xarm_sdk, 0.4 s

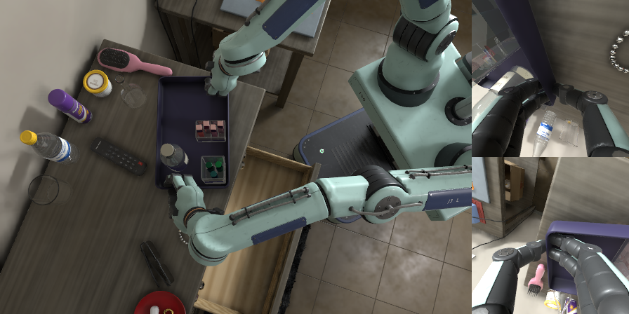R 590 -396 692, 16 -30 -94, 49 85 -18, 0, tips 0 -14 176, 15 6 177, -15 6 176. L 825 -162 686, 19 -60 -78, 58 71 -40, 0, tips 0 13 175, 15 -8 177, -15 -8 177. Camera 713 -2 1637, -8 -17 -98, -90 45 0
right.set_servo_cartesian([589.5, -395.7, 691.8, -168.9, 16.5, 152.9])
right.set_gripper_position(0)
right.move_thumb(0.0, -14.3, 175.8)
right.move_index(15.2, 6.1, 176.5)
right.move_middle(-15.2, 6.5, 176.3)
left.set_servo_cartesian([825.5, -162.1, 686.1, -152.7, 28.6, 154.6])
left.set_gripper_position(0)
left.move_thumb(0.0, 13.1, 175.4)
left.move_index(15.2, -8.1, 177.4)
left.move_middle(-15.2, -8.5, 177.4)

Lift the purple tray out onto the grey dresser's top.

right.set_servo_cartesian([593.7, -404.4, 671.9, -167.5, 19.7, 153.7])
right.move_thumb(0.0, 15.6, 157.9)
right.move_index(15.2, -6.6, 171.5)
right.move_middle(-15.2, -11.7, 168.1)
left.set_servo_cartesian([829.3, -169.3, 667.5, -150.9, 31.6, 155.9])
left.move_thumb(0.0, -11.1, 163.3)
left.move_index(15.2, 15.0, 163.4)
left.move_middle(-15.2, 12.8, 166.9)
